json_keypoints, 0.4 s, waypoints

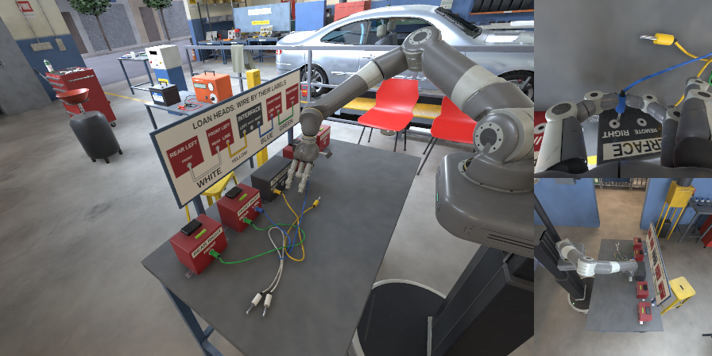R 608 -109 52, 4 20 -98, 1 98 20, 8, tips 0 -18 157, 30 108 170, 0 13 160, -30 95 176. Base. Camera 286 685 679, 44 -69 -58, -87 -49 -8
{"arm": {"points": [602.7, -132.3, 169.7, 607.7, -122.4, 49.4, 608.0, -94.6, 55.0], "thumb": [0.0, -18.4, 157.0], "index": [30.3, 108.4, 170.0], "middle": [0.0, 13.3, 159.8], "ring": [-30.3, 95.3, 175.9]}, "base": [0.0, 0.0, 0.000]}

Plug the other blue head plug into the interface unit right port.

{"arm": {"points": [605.7, -131.6, 158.3, 610.9, -118.6, 38.7, 611.1, -99.0, 42.5], "thumb": [0.0, -7.6, 151.6], "index": [30.3, 108.9, 169.7], "middle": [0.0, -4.6, 149.4], "ring": [-30.3, 95.4, 175.8]}}
